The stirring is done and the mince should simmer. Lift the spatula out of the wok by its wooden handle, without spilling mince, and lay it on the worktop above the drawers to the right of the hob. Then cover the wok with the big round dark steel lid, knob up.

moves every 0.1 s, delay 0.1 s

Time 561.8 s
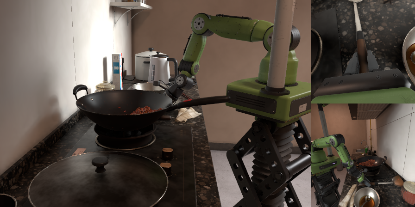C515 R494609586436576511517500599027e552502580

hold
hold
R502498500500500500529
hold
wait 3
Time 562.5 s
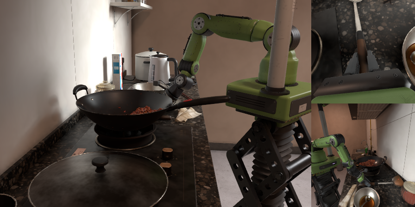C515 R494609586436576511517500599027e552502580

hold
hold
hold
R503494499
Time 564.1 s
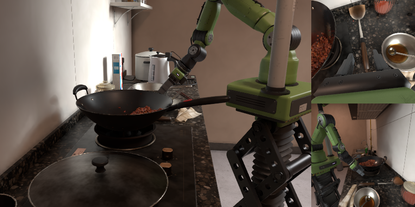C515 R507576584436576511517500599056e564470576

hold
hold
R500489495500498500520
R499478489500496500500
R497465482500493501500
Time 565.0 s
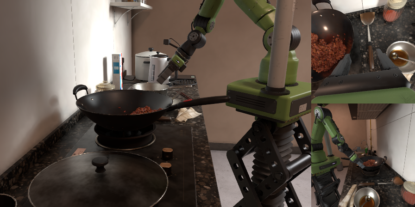C515 R504560574435576504505500600076e570456567

R490463455499487501500
R488471450499486502500
R487478446499486502500
R486486443499486502500
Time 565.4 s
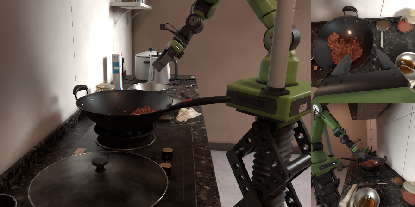C515 R500545556434575491487500599076e575447557

R486492442499487502500
R487495442499487502500
R487496441499487503500
R487496442499487503500
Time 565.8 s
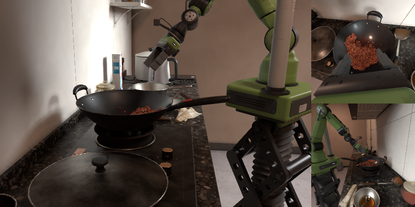C515 R494541536435573479471501596076e572447550

R487497442499487502500
R488497442499487502500
R488499441499487502500
R489502443499488503500
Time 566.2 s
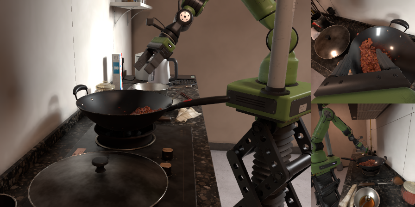C515 R488540512438571467454501589076e565450543

R490504443499490502500
R492508444499491502500
R493510443500492501500
R494514445500493501500
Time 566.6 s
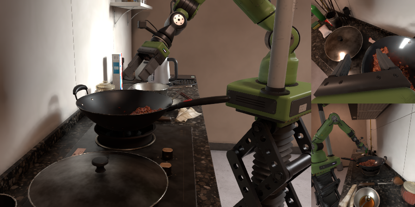C515 R483542488442569456440501580076e556456535

R495516446500494501500
R495519447499495501500
R496521448499496501500
R497523450500497501500
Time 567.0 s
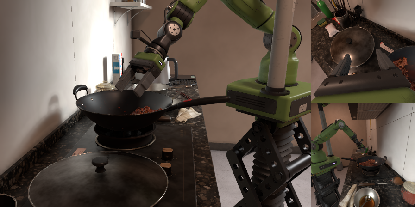C515 R479550463447568450432500573076e548466524

R497523451500497501500
R498522453
R498520457500498500500
R499515467500498500500
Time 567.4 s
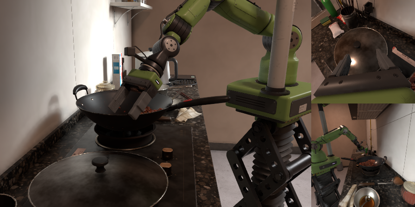C515 R477560442449568448429500570076e543479510

R499510478
R500504490
hold
hold
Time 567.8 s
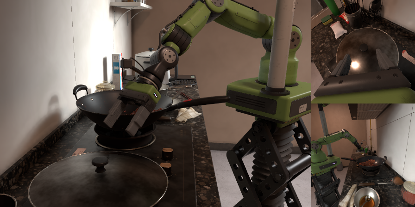C515 R477565432450568447427500569076e542487503

hold
hold
R500498501
hold
hold
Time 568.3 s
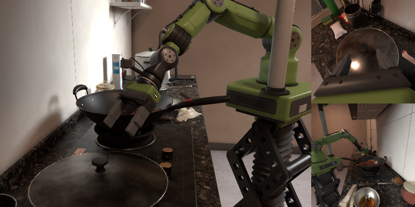C515 R476565432450568447427500569076e542487503

hold
R497508496
R491517490
R487526485
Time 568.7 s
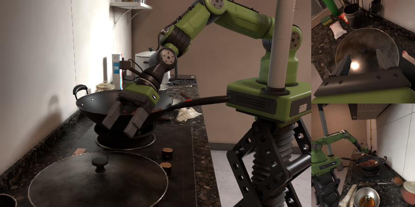C515 R476566431450568447427500569076e542488502

R484529482
R484528482500500501500
R485524484
R488518487
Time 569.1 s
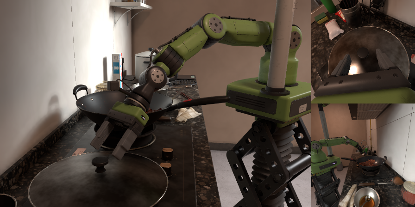C515 R468579424450568447427500569076e541506494

R492513490
R497506495
hold
hold
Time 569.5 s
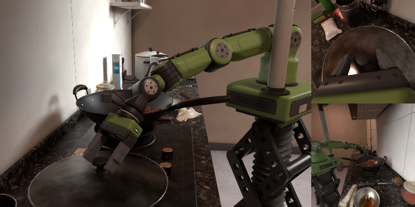C515 R465584420450568447427500569076e545524487

R502498501500500500460
R502498501500500500460
R503499501500500500460
hold
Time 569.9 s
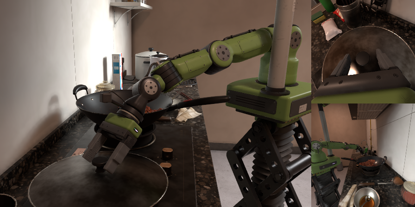C515 R465584420450568447427500568076e546525487

R502498502
R502498502500500500460
R503498501500500500460
R502499502500500500490
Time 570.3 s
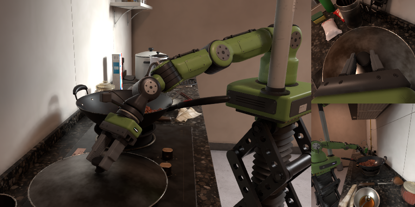C515 R465584420450568447427500568041e546525487

R502499502500500501490
R502499502500500501490
hold
hold
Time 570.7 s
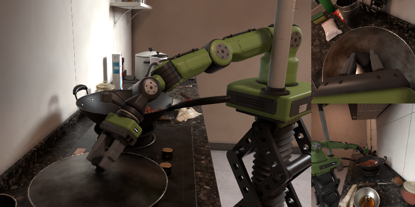C515 R465584420449568446427500568041e546524487

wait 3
R502488503
R502476504
R502458505
R503450507
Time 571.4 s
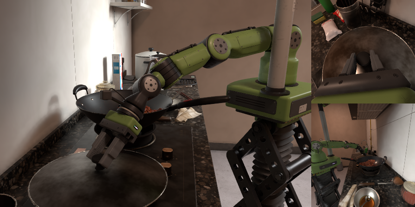C515 R465583420449568447427499569041e544518489

R503445508
R503445509500500500500
R502447513500501500500e503459509
R502450521499502500500e504457515
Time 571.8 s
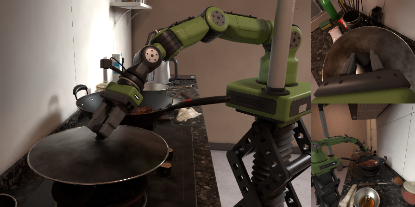C515 R465561424449568447427499569041e542499494

R503459533499503500500
R503468545500504500500
R503481553500505500500
R503490556500506500500
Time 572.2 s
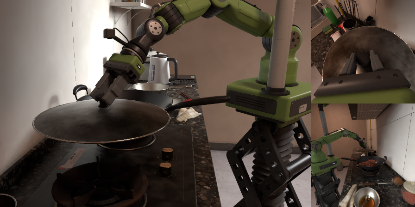C515 R466547433448568449430500571041e544480504

R504496557500506500500
R504497557500506500500
R503498558500506500500
R503498558500506500500
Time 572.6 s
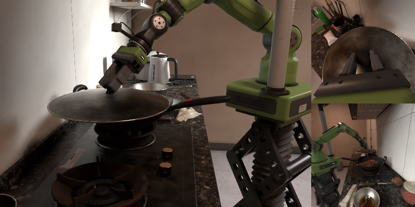C515 R467543459443568454436500577041e546470519

R504497558500506500500
R504497557500506501500
R504498557500506501500
R504498557500507500500
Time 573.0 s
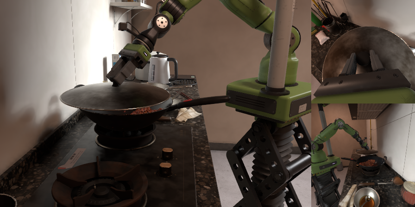C515 R468543480440568458442500582041e549464533

R504497557500507500500
R504498556500506500500
R504499557500506500500e508497523
R504503553500506500500
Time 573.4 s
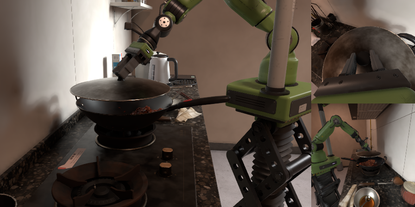C515 R469543503436568464450500587041e554461545

R503512542
R503523528500502500500
R502524515
R502519506500501500500
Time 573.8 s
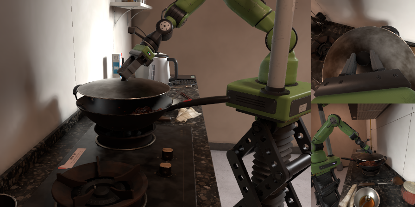C515 R469549524434568468456500590041e554464553

R502509502
hold
hold
hold
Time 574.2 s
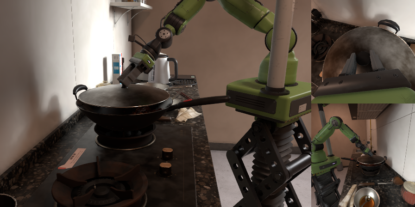C515 R469555525434568468457500590041e552467555

hold
hold
R503497499
R503497498500500501500
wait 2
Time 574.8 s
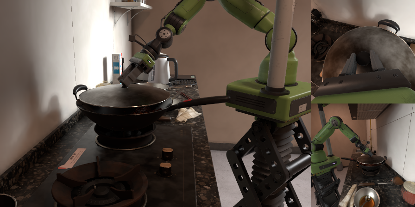C515 R470555525434568468457500590041e552467554

hold
R502504500
R502511500
R502513500
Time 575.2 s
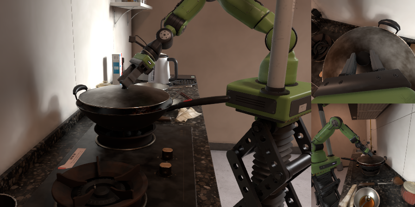C515 R470556525434568468457500590041e552468554

R502510500
R502507500
R503505500
hold
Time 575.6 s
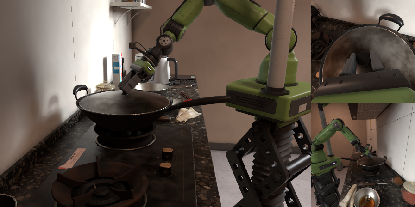C515 R470562525434568468457500590041e549471555

hold
R502498500
hold
R502499500500500500525
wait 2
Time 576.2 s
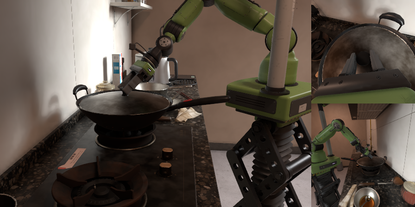C515 R470562525434568468457500590041e549472556

hold
hold
hold
R502497500500500500528
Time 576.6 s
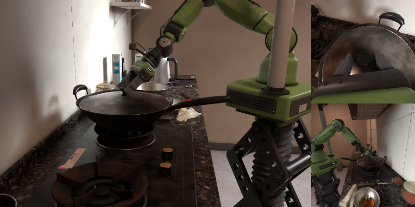C515 R470562525434568468457500590066e549472556

R506489502
R512479505
R518467508
R522459510
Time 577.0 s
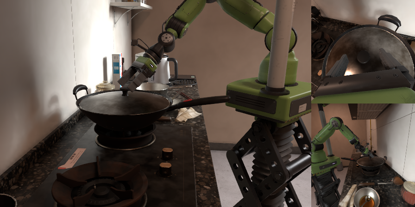C515 R473557526434568468457500590094e552469556

R525453511
R525451511
R524453510
R522457510
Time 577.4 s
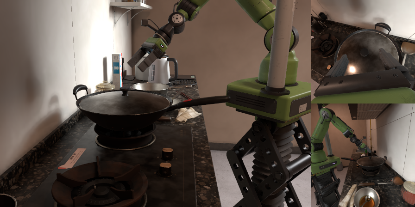C515 R481541530434568468457500590094e565454556

R517466507
R512476504
R506487502
R503494501
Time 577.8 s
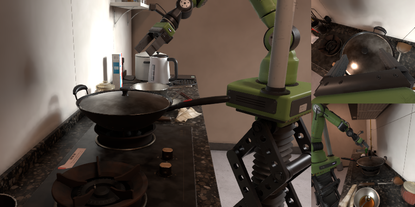C515 R488527534434568468457500590094e576446553

hold
hold
hold
hold
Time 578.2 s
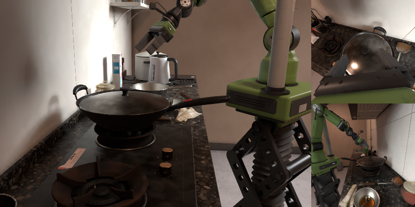C515 R488526534434568468457500590094e577445553

hold
hold
hold
hold
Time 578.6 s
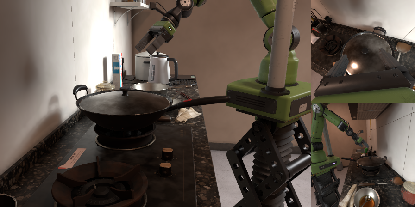C515 R488526534434568468457500590094e577445553

hold
hold
hold
hold
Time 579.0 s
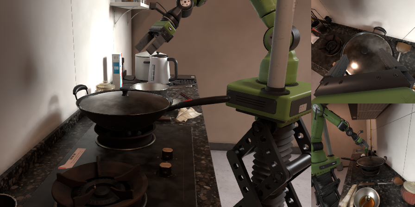C515 R488526534434568468457500590094e577445553

done
